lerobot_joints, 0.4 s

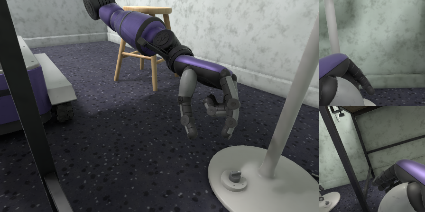R joints -6 20 -31 120 -7 -20 72, 529 -22 321, 25 79 -57, 97 -21 13, 168, tips 26 -18 216, 37 182 218, 7 183 219, -22 184 213, -49 181 180. L joints 18 17 3 81 58 -16 -8, 864 472 194, 52 -41 -75, -84 -40 -37, 38, tips 26 -37 218, 26 -127 219, 11 -76 130, -18 -70 116, -37 -69 104. Torso joints 113. Camera 1126 112 484, -70 53 -47, 59 81 3
{"right_j1.pos": -5.7, "right_j2.pos": 20.4, "right_j3.pos": -30.9, "right_j4.pos": 120.4, "right_j5.pos": -6.9, "right_j6.pos": -20.2, "right_j7.pos": 71.8, "right_grip.pos": 100, "right_thumb_x.pos": 26.1, "right_thumb_y.pos": -18.5, "right_thumb_z.pos": 216.2, "right_index_x.pos": 36.9, "right_index_y.pos": 182.3, "right_index_z.pos": 218.3, "right_middle_x.pos": 6.9, "right_middle_y.pos": 183.1, "right_middle_z.pos": 219.3, "right_ring_x.pos": -21.9, "right_ring_y.pos": 183.8, "right_ring_z.pos": 212.8, "right_little_x.pos": -49.1, "right_little_y.pos": 180.7, "right_little_z.pos": 180.0, "left_j1.pos": 17.9, "left_j2.pos": 16.7, "left_j3.pos": 3.2, "left_j4.pos": 80.6, "left_j5.pos": 58.0, "left_j6.pos": -15.8, "left_j7.pos": -7.6, "left_grip.pos": 23, "left_thumb_x.pos": 26.3, "left_thumb_y.pos": -37.1, "left_thumb_z.pos": 217.6, "left_index_x.pos": 26.3, "left_index_y.pos": -127.0, "left_index_z.pos": 219.2, "left_middle_x.pos": 11.0, "left_middle_y.pos": -76.0, "left_middle_z.pos": 130.2, "left_ring_x.pos": -17.6, "left_ring_y.pos": -70.1, "left_ring_z.pos": 115.8, "left_little_x.pos": -37.2, "left_little_y.pos": -68.6, "left_little_z.pos": 104.0, "t1.pos": 113.0}

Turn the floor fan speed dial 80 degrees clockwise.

{"right_j1.pos": -5.7, "right_j2.pos": 20.5, "right_j3.pos": -30.9, "right_j4.pos": 120.4, "right_j5.pos": -6.9, "right_j6.pos": -20.2, "right_j7.pos": 71.8, "right_grip.pos": 100, "right_thumb_x.pos": 26.1, "right_thumb_y.pos": -18.5, "right_thumb_z.pos": 216.2, "right_index_x.pos": 36.9, "right_index_y.pos": 182.3, "right_index_z.pos": 218.3, "right_middle_x.pos": 6.9, "right_middle_y.pos": 183.1, "right_middle_z.pos": 219.3, "right_ring_x.pos": -21.9, "right_ring_y.pos": 183.8, "right_ring_z.pos": 212.8, "right_little_x.pos": -49.1, "right_little_y.pos": 180.7, "right_little_z.pos": 180.0, "left_j1.pos": 22.4, "left_j2.pos": 8.1, "left_j3.pos": 10.0, "left_j4.pos": 82.3, "left_j5.pos": 26.9, "left_j6.pos": -27.0, "left_j7.pos": -1.4, "left_grip.pos": 23, "left_thumb_x.pos": 26.3, "left_thumb_y.pos": -36.9, "left_thumb_z.pos": 217.6, "left_index_x.pos": 25.6, "left_index_y.pos": -126.7, "left_index_z.pos": 219.5, "left_middle_x.pos": 10.9, "left_middle_y.pos": -76.3, "left_middle_z.pos": 130.6, "left_ring_x.pos": -17.7, "left_ring_y.pos": -70.1, "left_ring_z.pos": 116.0, "left_little_x.pos": -36.6, "left_little_y.pos": -68.7, "left_little_z.pos": 104.0, "t1.pos": 113.0}
